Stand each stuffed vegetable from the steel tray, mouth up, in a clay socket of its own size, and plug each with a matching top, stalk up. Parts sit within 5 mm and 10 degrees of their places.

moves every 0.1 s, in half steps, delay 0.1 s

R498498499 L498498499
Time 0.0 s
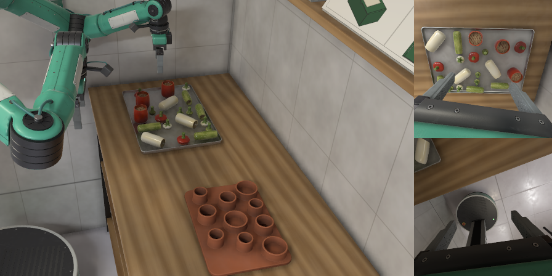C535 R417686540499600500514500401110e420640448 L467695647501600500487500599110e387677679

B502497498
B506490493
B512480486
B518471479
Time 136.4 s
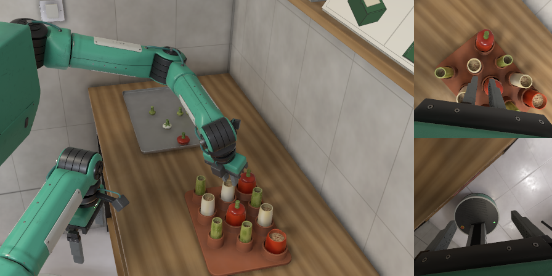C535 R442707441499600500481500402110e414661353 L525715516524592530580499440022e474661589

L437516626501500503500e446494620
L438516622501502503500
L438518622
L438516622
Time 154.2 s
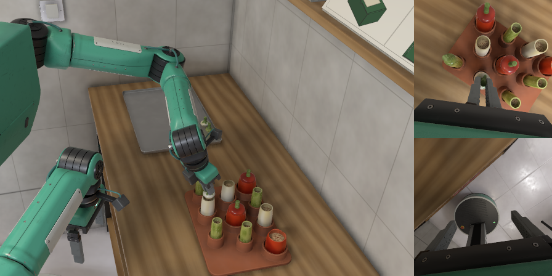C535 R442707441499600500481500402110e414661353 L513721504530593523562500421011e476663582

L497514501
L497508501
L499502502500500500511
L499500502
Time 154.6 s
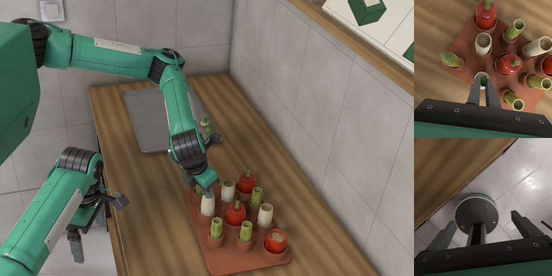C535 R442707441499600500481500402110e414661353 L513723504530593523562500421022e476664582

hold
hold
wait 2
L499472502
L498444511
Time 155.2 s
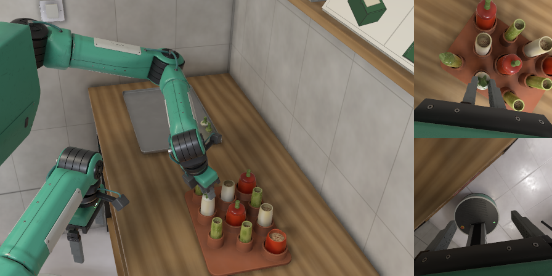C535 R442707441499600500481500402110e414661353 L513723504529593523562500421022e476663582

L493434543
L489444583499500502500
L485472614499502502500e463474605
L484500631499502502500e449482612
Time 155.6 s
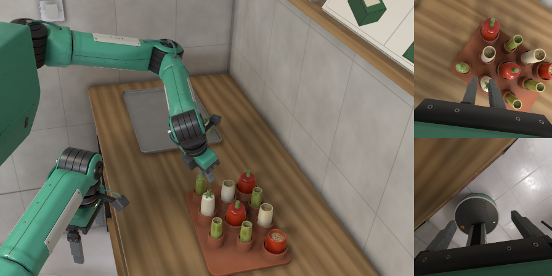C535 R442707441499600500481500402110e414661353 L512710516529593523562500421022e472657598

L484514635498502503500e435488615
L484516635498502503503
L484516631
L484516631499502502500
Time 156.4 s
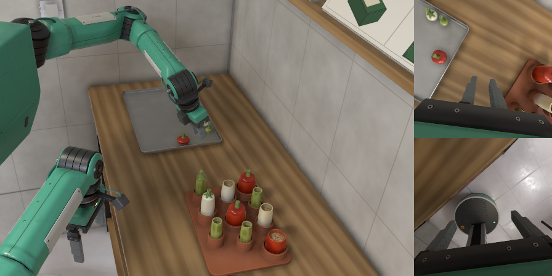C535 R442707442499600500481500402110e414661353 L505717575527594520559500419025e434649641

L484514631499502502500
L483514629
L483514632499500502500
L484512631499502502500
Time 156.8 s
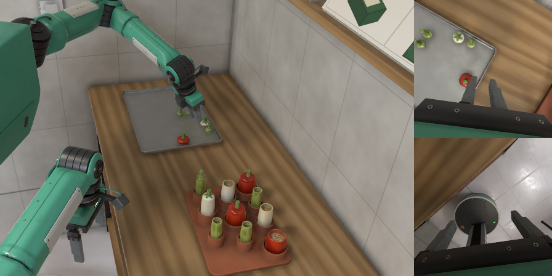C535 R442707442499600500481500402110e414661353 L502721604526595518558500419025e415643650

L483512632499502502500
L483514629499502502500
L483514632
L483514632499500502503
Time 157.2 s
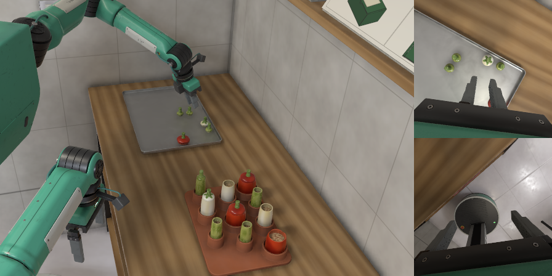C535 R442707442499600500481500402110e414661353 L499725634525596517557500418025e403637654

Re502498501 L484512631499502502500e476496504
L484512631
L483512632500502500500
L483514629501502503500
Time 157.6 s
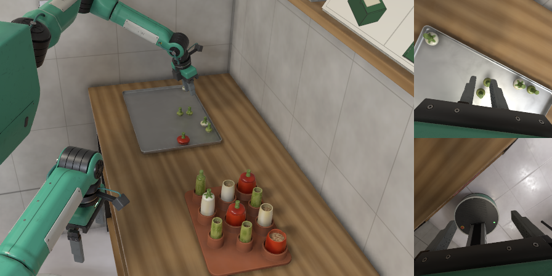C535 R442707442499600500481500402110e414661353 L496729663523596515556500417028e398635654

L483514632
L484514623499502502500
L486510598
L489504572
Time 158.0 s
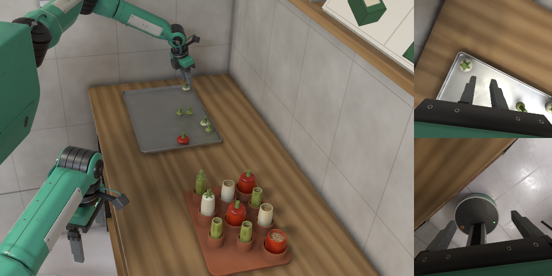C535 R442707442499600500481500402110e414661353 L493733691522597514555499416028e403638654

L494500534
L496498509
hold
hold
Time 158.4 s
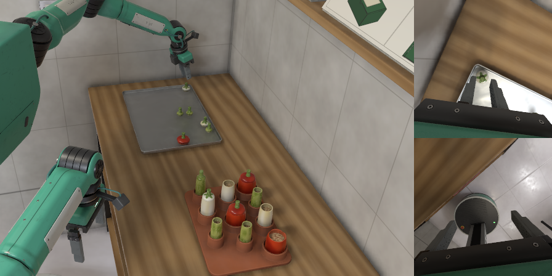C535 R442707442499600500481500402110e414661353 L492733698522597514555500416028e405639653

hold
hold
L499496497
L499496494
hold
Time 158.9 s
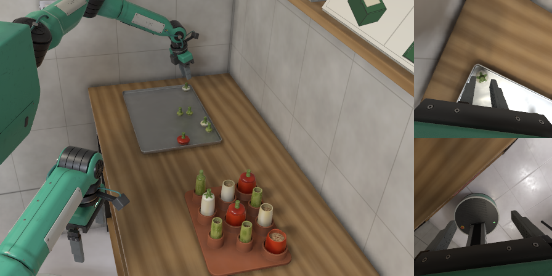C535 R442707442499600500481500402110e414661353 L492733698522597514555500416028e405639653

hold
hold
L498522499
L497548498
L497552498
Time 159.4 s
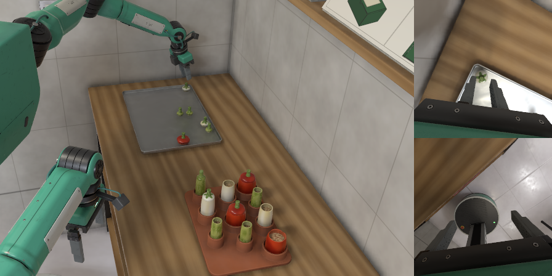C535 R442707442499600500481500402110e414661353 L492737698522597514555500416028e407640653

L498538499
L498520499
L497506498
hold
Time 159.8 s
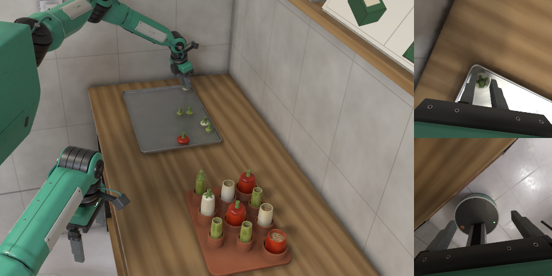C535 R442707442499600500481500402110e414660353 L492745698522597514555500416028e410643652

hold
L497496498500500500480
hold
hold
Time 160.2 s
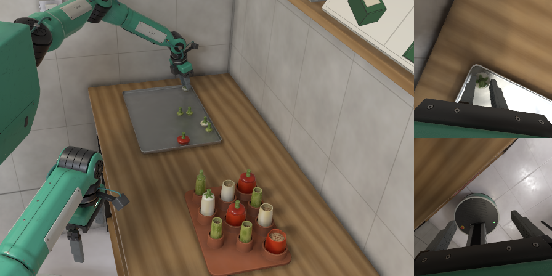C535 R442707442499600500481500402110e414661353 L492745698522597514555500416012e410643652

L498498499
hold
hold
L498470496
L499442490
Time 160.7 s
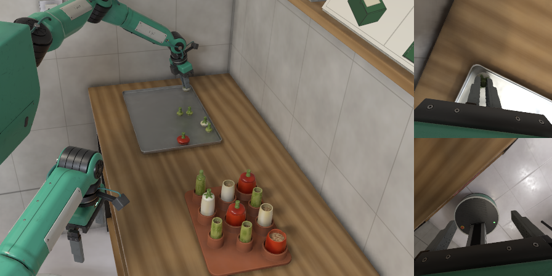C535 R442707442499600500481500402110e414661353 L492744698522597514555500416011e409642652

L503424459
L511424421
L517444389
L519474372499502502500
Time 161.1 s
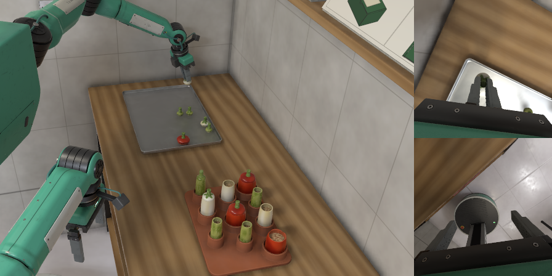C535 R442707442499600500481500402110e414661353 L494729686522596515555500416011e400636654

L523486362
L523488362
L522488364
L520488363
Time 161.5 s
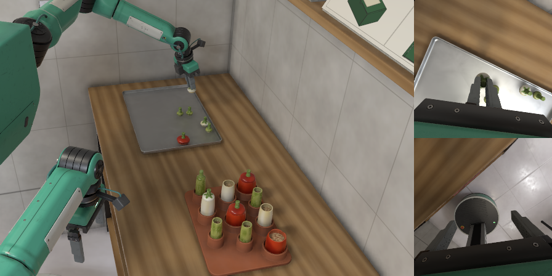C535 R442707442499600500481500402110e414661353 L499726657522597514554500416011e402636654

L519488364498502499500
L522486364
L522486364499502502500
L521488366e568526480
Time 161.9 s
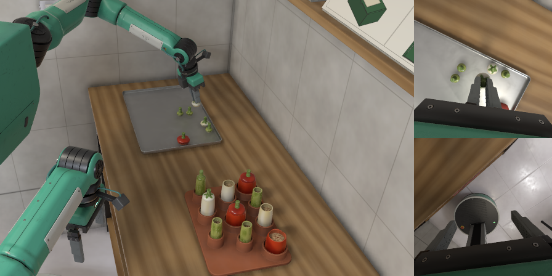C535 R442707442499600500481500402110e414661353 L504724627522597514553500415011e411641652

L521488366e577520474
L522486364
L521486366500502500500
L520486363
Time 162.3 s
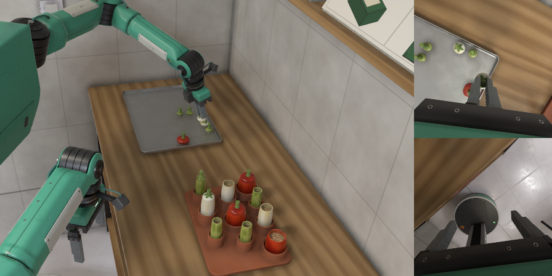C535 R442707442499600500481500402110e414661353 L509721598522597514553500415011e428646645

L520486363
L521488366500502500500
L520486363
L521486366e589520417
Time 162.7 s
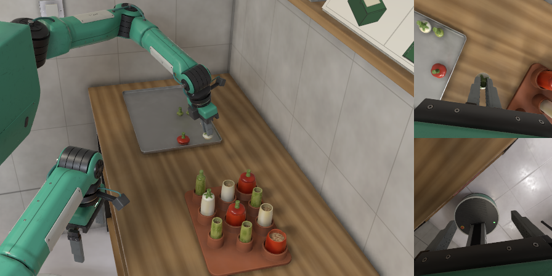C535 R442707442499600500481500402110e414661353 L514719568522597513552500414011e447652631

L521488366e588516409
L521488366e583514401
L520486367500502500500e575510399
L520486374
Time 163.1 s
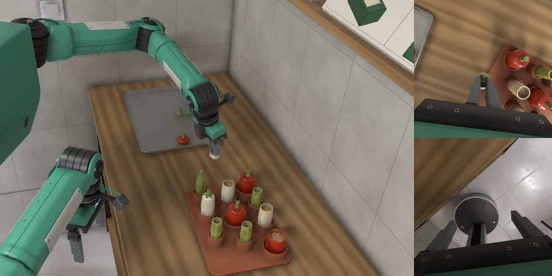C535 R442707441499600500481500402110e414660353 L519716539522597513552500414011e465655610

L514488397
L510492426
L505494463
L499496490
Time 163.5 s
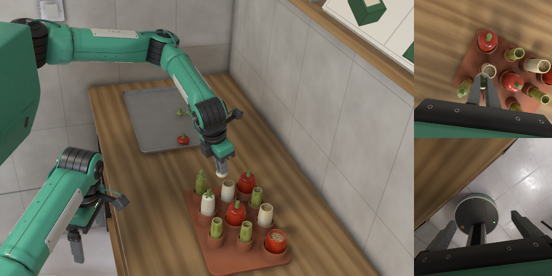C535 R442707441499600500481500402110e414660353 L523715518522597513551500414011e473656596

hold
hold
hold
hold
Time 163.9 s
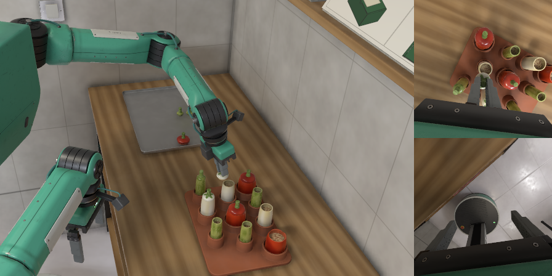C535 R442707441499600500481500402110e414660353 L523714518522597513551500414011e473656596

hold
L496500502
hold
hold
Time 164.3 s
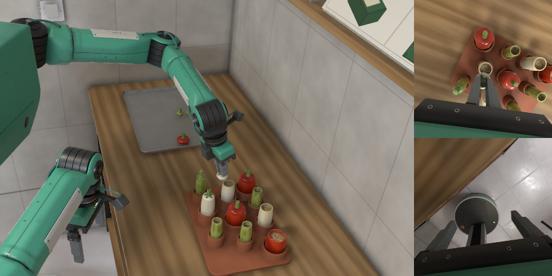C535 R442707441499600500481500402110e414660353 L523715518522597513551500414011e473656596

hold
L517508506
L534518510
L526522507
L511522502
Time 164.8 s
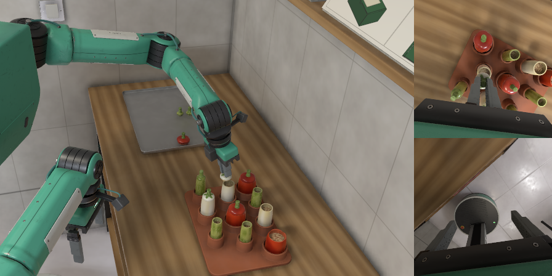C535 R442707441499600500481500402110e414660353 L527717519522597513551500414011e473658595

L500518500
L497516501
L497516501
L499514502
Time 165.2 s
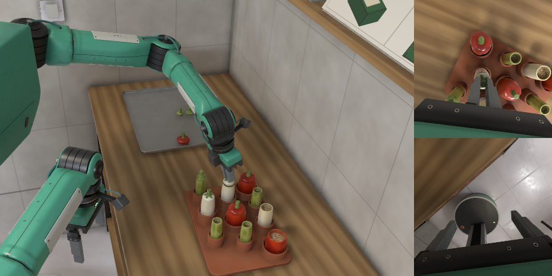C535 R442707441499600500481500402110e414660353 L528722519522597513551500414011e473660595

L499508502
L497502501500500500511
hold
hold
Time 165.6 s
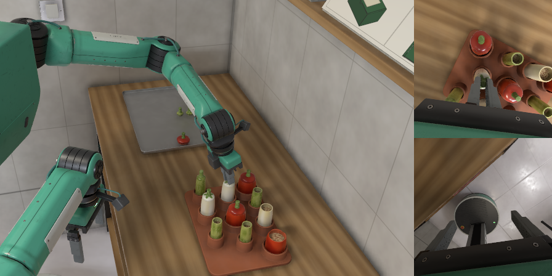C535 R442707441499600500481500402110e414660353 L528723519522597513551500414011e473660595

L497502501
hold
hold
hold
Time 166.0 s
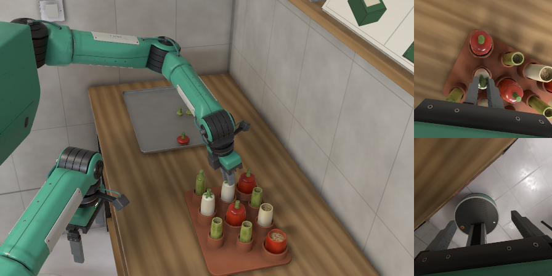C535 R442707441499600500481500402110e414660353 L528724519522597513551500414022e473660595

hold
L496472502
L492452512
L477460550501502498500
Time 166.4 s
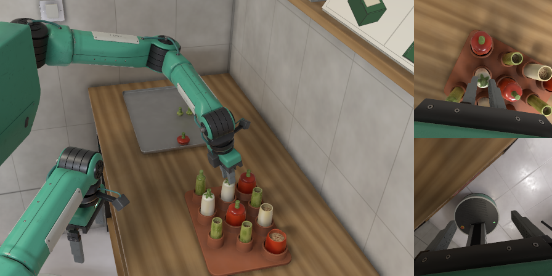C535 R442707441499600500481500402110e414660353 L528719520522597513551500414022e472658596

L462482588502504497503
L451504611503504495500
L447518618502506497500e433490599
L448524617502506497500e426488595
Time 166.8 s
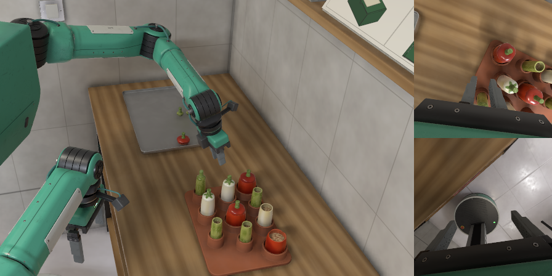C535 R442707442499600500481500402110e414660353 L518719543526596514548500412025e460655617

L448526617502504497500e419486591
L449526615503504495500
L448524617503506495500
L447524618502506497500
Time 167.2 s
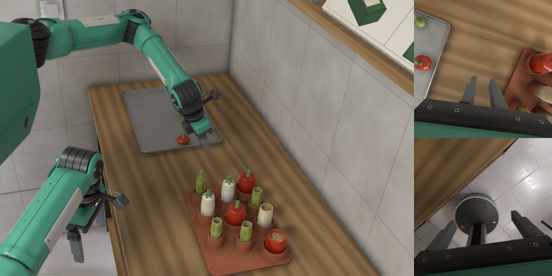C535 R442707441499600500481500402110e414661353 L507725569530594515544500410025e440652636

L448524617502504497503
L447524614503504495500
L451522609503506495500
L460516586
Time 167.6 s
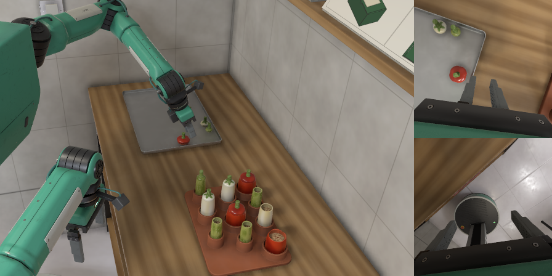C535 R442707442499600500481500402110e414661353 L496731594533593515541500409028e419645649

L471512562499502497500
L484506532
L495500508
hold
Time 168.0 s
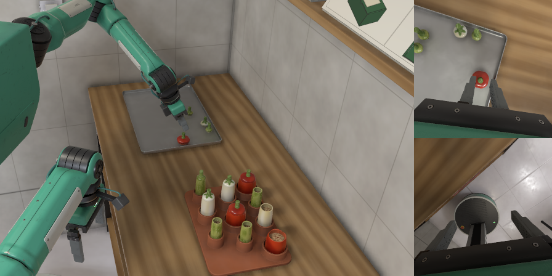C535 R442707442499600500481500402110e414661353 L493733602535593514540499408028e411642651

hold
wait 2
L497496498
hold
hold
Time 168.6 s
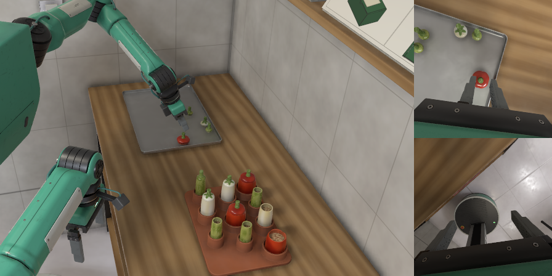C535 R442707442499600500481500402110e414661353 L493733602534593514540500408028e411642652

hold
L497522501
L497546501
L496550499
L497538498
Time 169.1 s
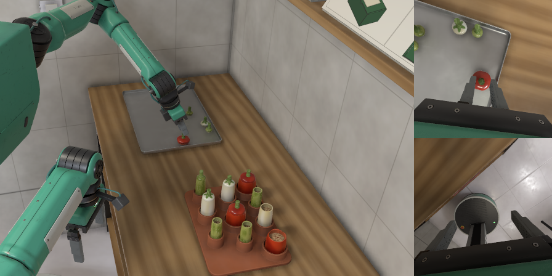C535 R442707442499600500481500402110e414661353 L493740602534593514540499408028e414644651

L497520501
hold
L497498498
L497498498503500499480
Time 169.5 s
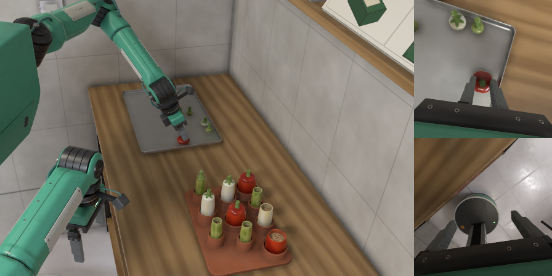C535 R442707442499600500481500402110e414661353 L492743603534593514540499408028e415645650

hold
L498498499500500500500
hold
hold
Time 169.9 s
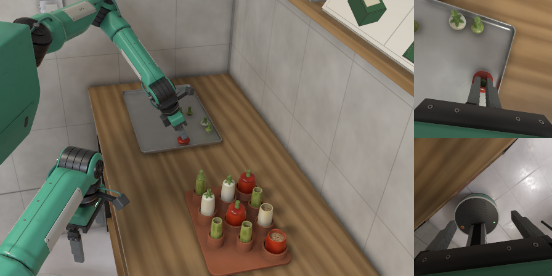C535 R442707442499600500481500402110e414661353 L492743603534593515540500408011e415645650

L498496499500500500497
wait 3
L497472498
L498442496
L501410491
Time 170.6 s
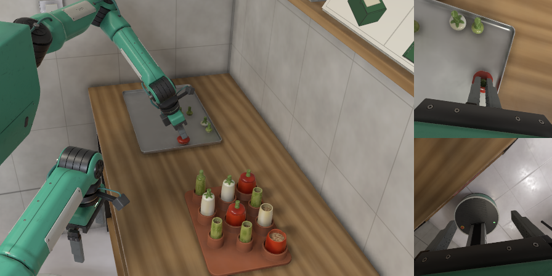C535 R442707442499600500481500402110e414661353 L493740603534593515540500408011e413644651

L508390481
L519390455
L532408428
L547434402500502500500e587520468
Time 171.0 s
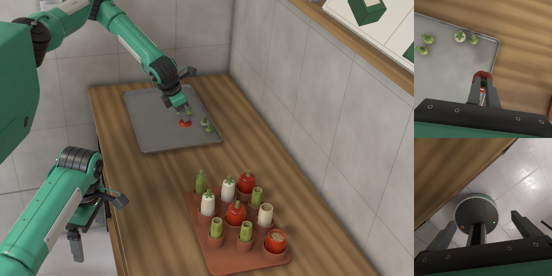C535 R442707442499600500481500402110e414661353 L495718596535593515540500408011e415642650

L553462389e610526452
L556480384500502500500e620526437
L554488380500502500500
L555488378
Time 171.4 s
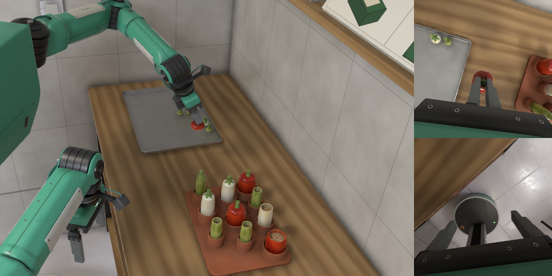C535 R442707442499600500481500402110e414660353 L508710572534593514539500408011e439648638

L553490382500502500500
L554490385
L556490381501502498500e590510401
L554490380
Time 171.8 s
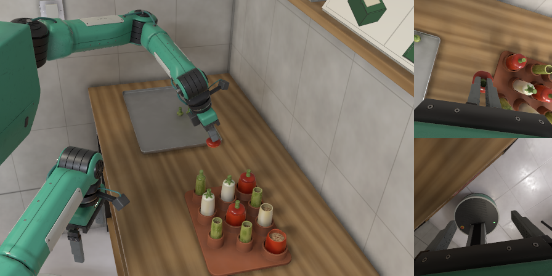C535 R442707442499600500481500402110e414660353 L520708546534593514538500407011e460652618

L553492382498502499500
L555492383498502499500
L554490385
L554490385501502498500
